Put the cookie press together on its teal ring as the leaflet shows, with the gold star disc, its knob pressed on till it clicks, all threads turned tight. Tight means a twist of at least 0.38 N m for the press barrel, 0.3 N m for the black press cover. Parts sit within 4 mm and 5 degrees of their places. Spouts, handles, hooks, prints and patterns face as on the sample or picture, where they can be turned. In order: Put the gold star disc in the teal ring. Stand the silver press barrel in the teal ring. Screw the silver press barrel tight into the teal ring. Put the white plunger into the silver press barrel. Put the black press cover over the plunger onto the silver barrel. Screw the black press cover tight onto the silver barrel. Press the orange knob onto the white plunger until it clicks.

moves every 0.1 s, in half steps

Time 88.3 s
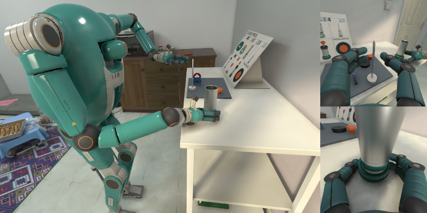C528 R547605419579529554559488420066t500458646i512541646m488542646e430589366 L529566503578507438438500422030t500524646i512477647m488477647e448508577

L507502493t500498500
Rm500498500 L522502483t500494498i500504499m500504499
L531502475t500496500i500504500m500504500
Rt500501499 L534504472t500496499i500503499m500503499
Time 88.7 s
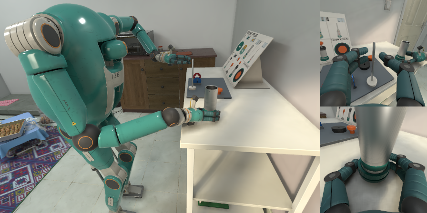C528 R547605419579529554559488420066t500458646i512541646m488542646e430589366 L533566499578507438437500422023t500520645i512480646m488480646e449513577

L532504473t500493498i500506499m500505499
L528502477t500499500i500501500m500501500
Rm500498499 L518500487t500495498i500504499m500504499
L507500496t500503502i500498501m500499501
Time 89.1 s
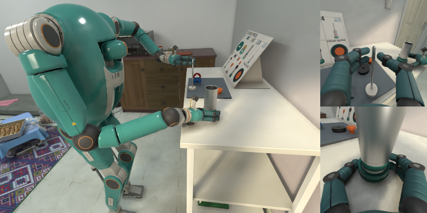C528 R547605419579529554559488420066t500458645i512541646m488542646e430589366 L539567495578507438437500422016t500516644i512483646m488483646e451521576

hold
Rm500498500 L500502500t500503502i500499501
Lt500496500i500504500m500504500
L500500500t500495500
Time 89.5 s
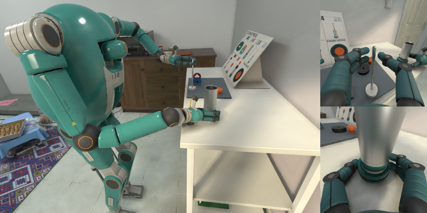C528 R547605419579529554559488420067t500458645i512541646m488542646e430589366 L539567495578507438437500422018t500518646i512483646m488483646e451521576

Rm500497500 Lt500495500i500505500
Lt500495500i500504500m500504500
Rt500500501 Lt500495500i500504500m500504500
Lt500495500i500505500
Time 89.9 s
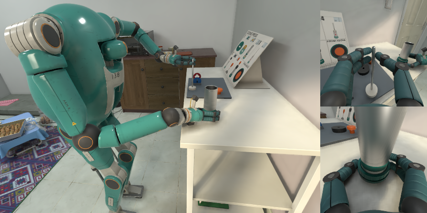C528 R547605419579529554559488420067t500457645i512541646m488542646e430589366 L539567495578507438437500422006t500511646i512488646m488488646e451521576

Lt500499500i500505500m500504500
Rt500501500 Lt500497498i500502499m500501499
Rm500498500 Lt500492496i500505497m500505498
Lt500486494i500507496m500508497
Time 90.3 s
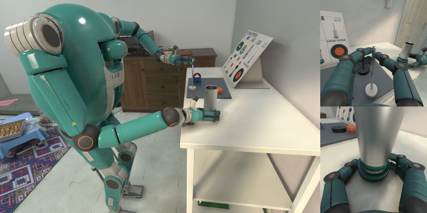C528 R547605419579529554559488420067t500457646i512541646m488541646e430589366 L539567495578507438437500422004t500510645i512490647m488489646e451521576

Lt500487494i500509496m500509497
hold
Rt500502500 Li500510496m500509496
hold
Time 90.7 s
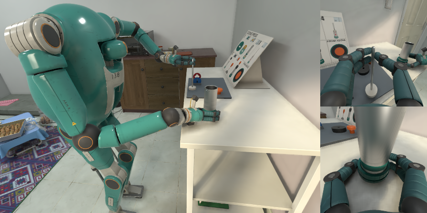C528 R547605419579529554559488420067t500457646i512541646m488541646e430589366 L539567495578507438437500422002t500508645i512490646m488489646e451521576

Rt500502499 Li500509496
Lt500495498i500504499m500504499
Lt500501500i500499500m500500501
Lt500502500i500498500m500498500
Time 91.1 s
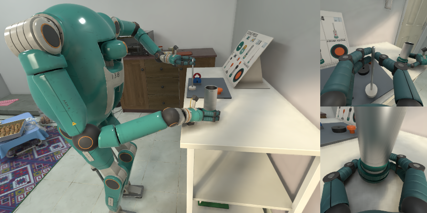C528 R547605419579529554559488420066t500457645i512541646m488541646e430589366 L539567495578507438437500422004t500509645i512489646m488489647e451521576

Lt500503500i500497500m500497500
Lt500503500i500496500m500496500
Lt500510500i500491500m500491500
Rm500499500 Lt500512500i500491500m500491500
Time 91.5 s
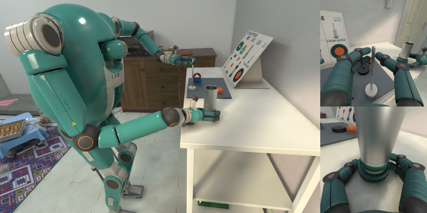C528 R547605419579529554559488420066t500457645i512541646m488541646e430589366 L539567495578507438437500422012t500514645i512485646m488484647e451521576

Rt500501501
Li500496500
hold
L494500505
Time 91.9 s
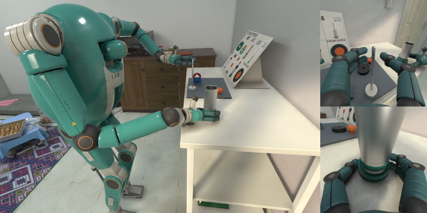C528 R547605419579529554559488420067t500457646i512541646m488542646e430589366 L539567495578507438437500422029t500524645i512478646m488478647e451521576

L482500513
L474498521
Rt500502500 L469498523
L472498520
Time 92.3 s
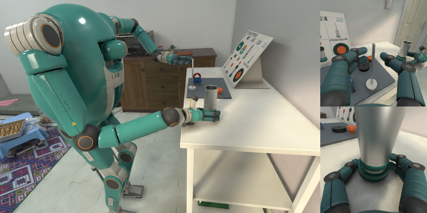C528 R547605419579529554559488420067t500457646i512541646m488542646e430589366 L534566499578507438438500422029t500524645i512478646m488477647e449515577

Rm500498500 L476498519
L484498515
Rt500501499
hold
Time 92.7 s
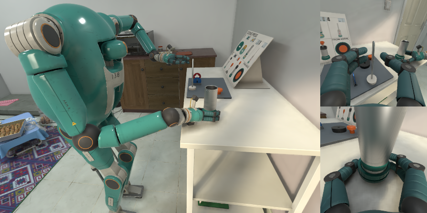C528 R547605419579529554559488420066t500458646i512541646m488542646e430589366 L530566502578507438438500422029t500524645i512478646m488477647e448510577

hold
L513502491t500496500i500504500m500505500
L524502481
L529502479t500496500i500504500m500504500
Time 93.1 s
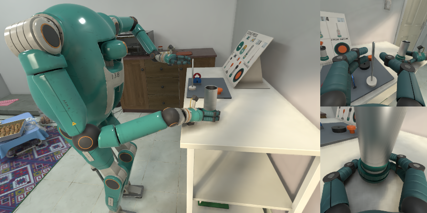C528 R547605419579529554559488420067t500457645i512541646m488542646e430589366 L533566500578507438437500422024t500521645i512480646m488480647e449513577

L531502477t500497499m500503499
L528502480t500499500m500501500
L522502483t500497499i500503499m500503499
L512500489t500493498i500506498m500506498
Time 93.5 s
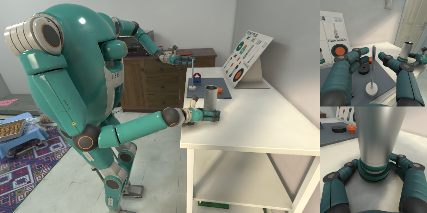C528 R547605419579529554559488420067t500457645i512541646m488542646e430589366 L539567495578507438437500422020t500519645i512482646m488483646e451521576

L503500497t500501500i500499500m500499500
Rt500501501 Lt500502501i500498501
Lt500500502i500501502m500501502
Li500503501m500503501
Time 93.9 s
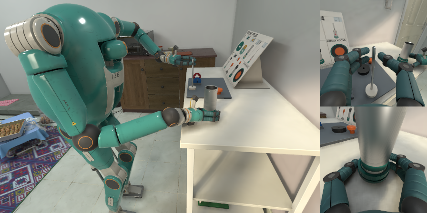C528 R547605419579529554559488420067t500457646i512541646m488542646e430589366 L539567495578507438437500422018t500518645i512483647m488483646e451521576

Lt500496500i500505500
Lt500495500i500506500m500506500
Lt500495500i500506500m500506500
Lt500495500i500505500
